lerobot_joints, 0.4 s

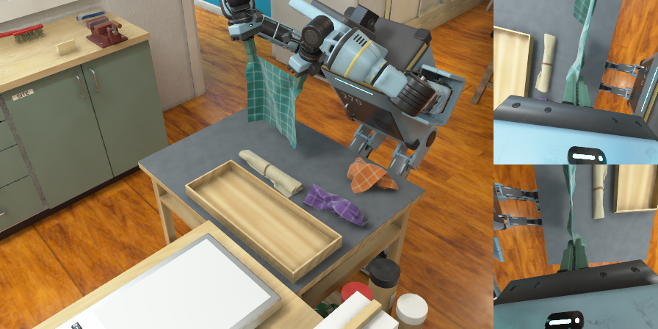R joints 157 43 -80 87 127 -108 -41, 466 -208 1168, 1 29 -96, 98 16 6, 2. L joints 152 19 -76 84 -58 94 -15, 461 3 1145, -1 -36 -93, -100 1 0, 2. Torso joints 308. Base. Camera 1425 945 1890, -48 -62 -62, -76 65 -6
{"right_j1.pos": 157.2, "right_j2.pos": 43.2, "right_j3.pos": -80.0, "right_j4.pos": 87.5, "right_j5.pos": 126.7, "right_j6.pos": -107.9, "right_j7.pos": -41.2, "right_grip.pos": 2, "left_j1.pos": 151.6, "left_j2.pos": 19.1, "left_j3.pos": -75.6, "left_j4.pos": 84.0, "left_j5.pos": -57.5, "left_j6.pos": 94.3, "left_j7.pos": -14.8, "left_grip.pos": 2, "t1.pos": 307.5, "forward.pos": 0.0, "left.pos": 0.0, "turn_left.pos": 0.0}

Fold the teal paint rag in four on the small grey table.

{"right_j1.pos": 156.2, "right_j2.pos": 45.9, "right_j3.pos": -80.5, "right_j4.pos": 90.2, "right_j5.pos": 128.8, "right_j6.pos": -104.8, "right_j7.pos": -31.3, "right_grip.pos": 4, "left_j1.pos": 154.4, "left_j2.pos": 16.6, "left_j3.pos": -76.5, "left_j4.pos": 79.8, "left_j5.pos": -57.0, "left_j6.pos": 100.0, "left_j7.pos": -15.7, "left_grip.pos": 4, "t1.pos": 307.5, "forward.pos": 0.0, "left.pos": 0.1, "turn_left.pos": 0.0}
